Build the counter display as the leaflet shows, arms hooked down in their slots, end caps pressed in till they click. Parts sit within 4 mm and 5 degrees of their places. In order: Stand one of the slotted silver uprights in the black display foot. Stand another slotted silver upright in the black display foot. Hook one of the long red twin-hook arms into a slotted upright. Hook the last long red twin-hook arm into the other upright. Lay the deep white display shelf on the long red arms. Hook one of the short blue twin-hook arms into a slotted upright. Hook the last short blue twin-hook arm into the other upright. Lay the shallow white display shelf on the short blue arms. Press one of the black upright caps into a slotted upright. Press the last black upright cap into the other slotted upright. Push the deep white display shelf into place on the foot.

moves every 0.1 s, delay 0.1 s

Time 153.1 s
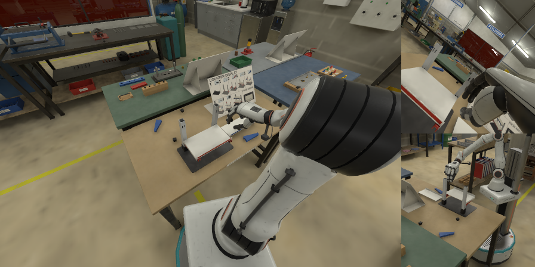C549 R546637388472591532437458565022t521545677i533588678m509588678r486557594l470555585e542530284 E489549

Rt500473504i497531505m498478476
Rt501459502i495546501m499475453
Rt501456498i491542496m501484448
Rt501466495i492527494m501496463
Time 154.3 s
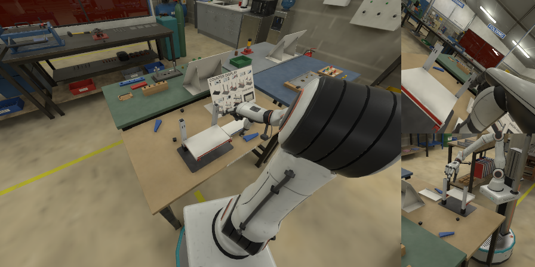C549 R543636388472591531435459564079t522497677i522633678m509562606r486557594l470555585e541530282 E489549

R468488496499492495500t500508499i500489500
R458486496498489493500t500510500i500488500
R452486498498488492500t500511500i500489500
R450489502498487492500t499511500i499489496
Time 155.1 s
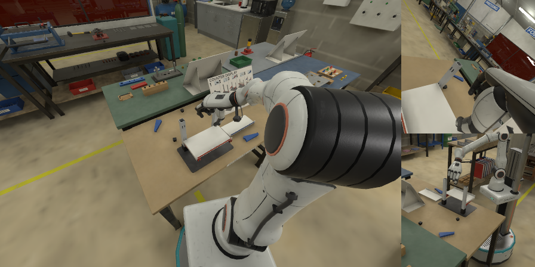C549 R506630391486598515410481539037t522523673i523601658m509562605r486557594l470555585e534529282 E489549

R454512524497491495500t500507485i500498498
R456515525498492496500t500504490
R456516525498492497500t501504494
R457518526498493497500
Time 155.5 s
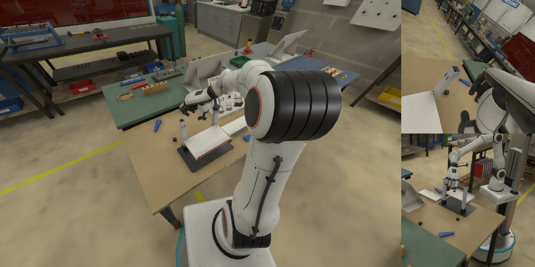C549 R486636402493599508404491527028t523531657i523599656m509562605r486557594l470555585e531533300 E489549

R458519526499494497500t500501500
R458520526501495498500t499501502i500497499m500500499r500500499l500500499
R458521526501495498500t500499499i500499500m500501500r500499500l501500500
R459522525501496498500t500500499i500499500m500501500
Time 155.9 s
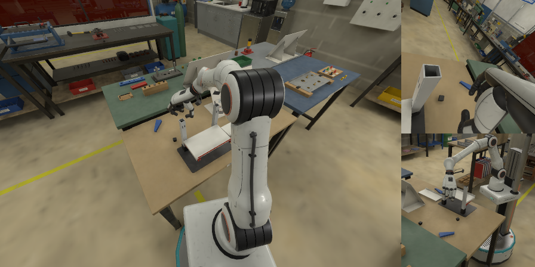C549 R468645413498600505402497518025t523533657i524598656m509562605r486557593l470555584e523542316 E489549

R459522525502497499500t501504498i501496499m500500497r500500498l500501498
R460522525503497499500t500499500i500501500m500499500r500501500l500501500
R461522525503497499500t501501499r500500501l500500501
R461523525504497500500m500500502
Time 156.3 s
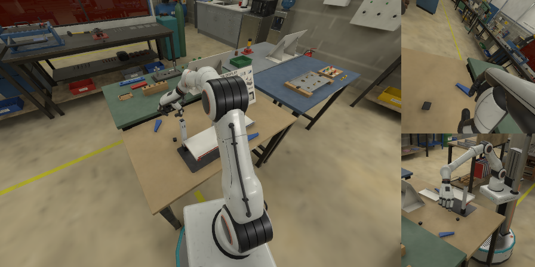C549 R451655425502600506401501513025t523533655i524598656m509561605r486557593l470556584e513554330 E489549

R460524525504498500500
R461525524505498500500
R461524523505498501500
R466522520505498502500
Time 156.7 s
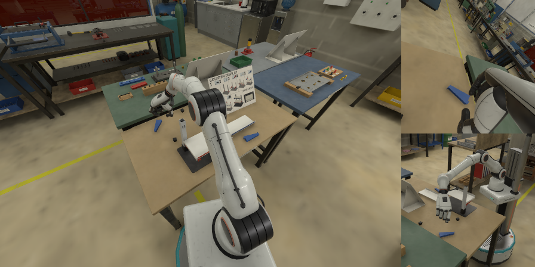C549 R433665435503599510400502509024t524535654i524599656m509562605r486557594l470555585e503571340 E489549

R471520517505499502500
R480514512
R488509508504500502500
R496504504
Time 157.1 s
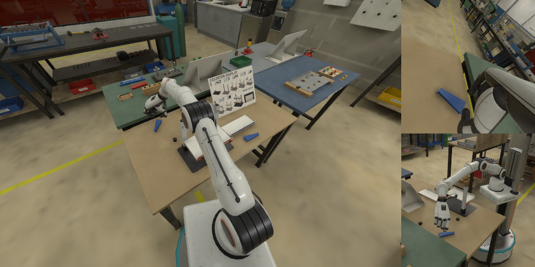C549 R423672441502599514400501508024t524535654i524599656m509562605r486557594l470555585e498582343 E489549

hold
R501499500
hold
hold
R501502498
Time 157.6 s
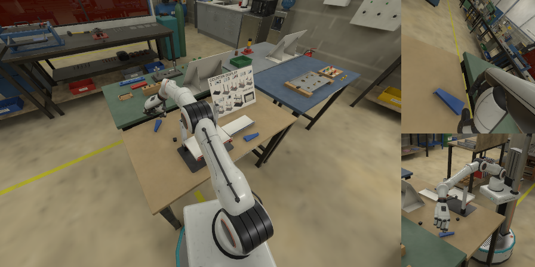C549 R423672442501599516400500508024t524535654i524599656m509562605r486557594l470555585e498582343 E489549

R501505496
R500510494
R499513492
R498515491
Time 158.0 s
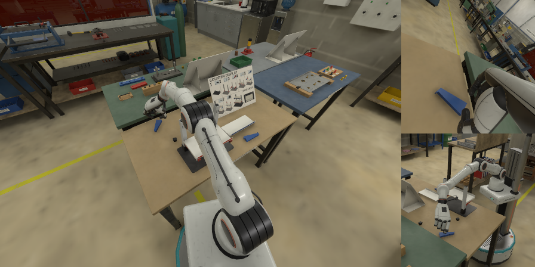C549 R422676440501599516400500508024t524535654i524599656m509562605r486557594l470555585e498581343 E489549

R499514490
R500511492
R501507495
R501503497
